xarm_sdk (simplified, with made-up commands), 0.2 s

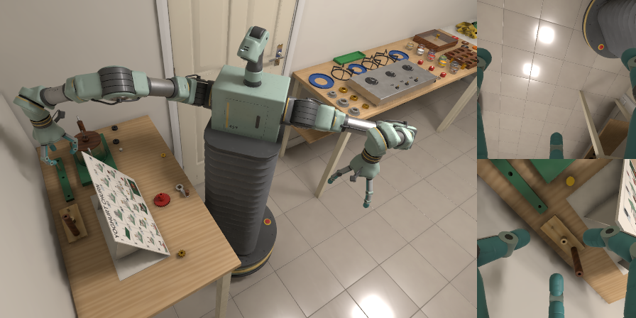R 400 -620 273, -1 0 -100, 41 91 0, 64, tips 0 -40 142, 35 20 142, -35 20 142. L 241 441 286, 1 0 -100, 0 -100 0, 142, tips 0 82 147, 71 -41 147, -71 -41 147. Base. Camera 994 133 1113, -67 -11 -73, -23 97 7
right.set_servo_cartesian([399.5, -620.1, 273.2, -179.8, -0.3, 155.8])
right.set_gripper_position(383)
right.move_thumb(0.0, -39.9, 142.2)
right.move_index(34.7, 19.9, 141.8)
right.move_middle(-34.8, 20.0, 141.7)
left.set_servo_cartesian([241.2, 441.3, 285.9, 179.9, -0.3, 0.1])
left.set_gripper_position(850)
left.move_thumb(0.0, 82.0, 146.6)
left.move_index(71.1, -41.1, 146.5)
left.move_middle(-71.1, -41.1, 146.5)
base.move(0.0, 0.0, 0.0)

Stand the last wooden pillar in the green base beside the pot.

right.set_servo_cartesian([457.3, -590.0, 270.3, -180.3, -0.1, 159.0])
right.set_gripper_position(380)
right.move_thumb(0.0, -39.9, 142.3)
right.move_index(34.9, 19.5, 141.5)
right.move_middle(-34.8, 19.8, 141.4)
left.set_servo_cartesian([241.2, 441.1, 286.0, 179.9, -0.3, 0.2])
base.move(0.1, 0.0, 0.0)
